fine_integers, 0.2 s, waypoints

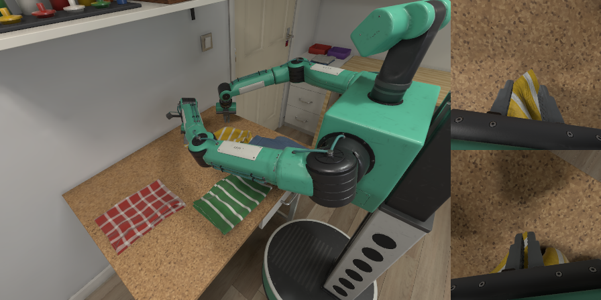R 751 -155 831, 13 -16 -98, -78 -62 0, 7. L 807 112 831, 15 12 -98, 61 -79 -1, 39. Base. Camera 24 658 1555, 51 -55 -66, -76 -65 -4
75123,-15491,83101,27370,-13191,2826,672,80726,11205,83070,-28984,-9803,-2827,3911,0,0,0

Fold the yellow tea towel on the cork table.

74958,-15317,81748,27370,-13201,2843,379,80691,11173,83107,-28981,-9799,-2837,3910,2,-1,-3
